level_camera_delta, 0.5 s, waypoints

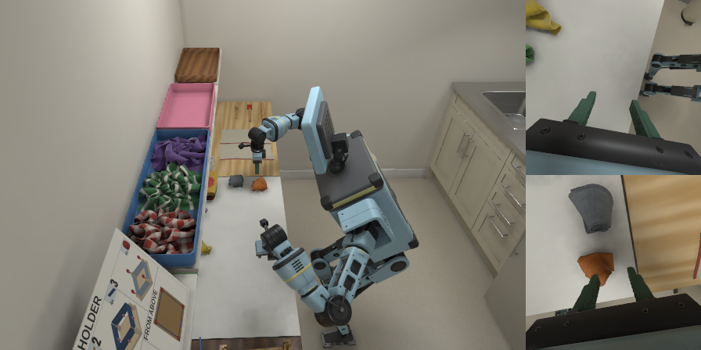R -11 1251 1635, 0 100 -1, -4 1 100, 49. L 42 1157 971, -5 91 42, 99 0 13, 60. Base. Camera 1348, 1 62 78, 100 -2 0

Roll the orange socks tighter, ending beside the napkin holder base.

R500501500500500500491 B500500500
